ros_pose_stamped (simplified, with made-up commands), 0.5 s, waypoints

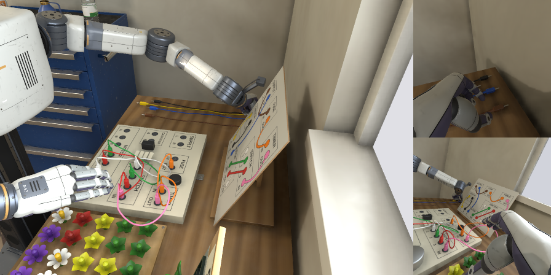R 463 -207 187, 4 56 -83, 67 60 44, 96, tips 15 -12 123, 21 106 124, 4 106 125, -13 107 122, -28 104 102. L 727 420 45, 53 10 -84, 18 -98 0, 14, tips 15 -27 124, 16 -67 125, 6 -44 74, -10 -40 66, -21 -39 60. Base. Camera 850 -546 661, -26 76 -60, 94 34 2
right_pose: {position: {x: 0.4633, y: -0.2071, z: 0.1874}, orientation: {x: -0.348, y: -0.890, z: -0.282, w: 0.087}}
right_gripper: {position: 0.0960}
right_thumb: {thumb_x: 0.0149, thumb_y: -0.0121, thumb_z: 0.1231}
right_index: {index_x: 0.0211, index_y: 0.1057, index_z: 0.1242}
right_middle: {middle_x: 0.0040, middle_y: 0.1064, middle_z: 0.1253}
right_ring: {ring_x: -0.0125, ring_y: 0.1067, ring_z: 0.1216}
right_little: {little_x: -0.0281, little_y: 0.1044, little_z: 0.1022}
left_pose: {position: {x: 0.7272, y: 0.4204, z: 0.0451}, orientation: {x: -0.955, y: -0.086, z: -0.281, w: 0.025}}
left_gripper: {position: 0.0139}
left_thumb: {thumb_x: 0.0155, thumb_y: -0.0265, thumb_z: 0.1244}
left_index: {index_x: 0.0155, index_y: -0.0670, index_z: 0.1254}
left_middle: {middle_x: 0.0061, middle_y: -0.0437, middle_z: 0.0742}
left_ring: {ring_x: -0.0102, ring_y: -0.0399, ring_z: 0.0661}
left_little: {little_x: -0.0211, little_y: -0.0390, little_z: 0.0596}
base: {forward: 0.0000, left: 0.0000, turn_left: 0.000}

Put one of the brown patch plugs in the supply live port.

right_pose: {position: {x: 0.4633, y: -0.2072, z: 0.1874}, orientation: {x: -0.348, y: -0.890, z: -0.283, w: 0.087}}
right_thumb: {thumb_x: 0.0149, thumb_y: -0.0120, thumb_z: 0.1231}
right_index: {index_x: 0.0211, index_y: 0.1056, index_z: 0.1242}
right_ring: {ring_x: -0.0126, ring_y: 0.1067, ring_z: 0.1216}
left_pose: {position: {x: 0.7535, y: 0.4234, z: 0.0167}, orientation: {x: -0.933, y: -0.082, z: -0.349, w: 0.032}}
left_gripper: {position: 0.0138}
left_thumb: {thumb_x: 0.0154, thumb_y: -0.0266, thumb_z: 0.1244}
left_index: {index_x: 0.0154, index_y: -0.0669, index_z: 0.1253}
left_middle: {middle_x: 0.0058, middle_y: -0.0440, middle_z: 0.0736}
left_ring: {ring_x: -0.0103, ring_y: -0.0399, ring_z: 0.0659}
left_little: {little_x: -0.0207, little_y: -0.0389, little_z: 0.0597}
base: {forward: 0.0000, left: -0.0001, turn_left: 0.000}
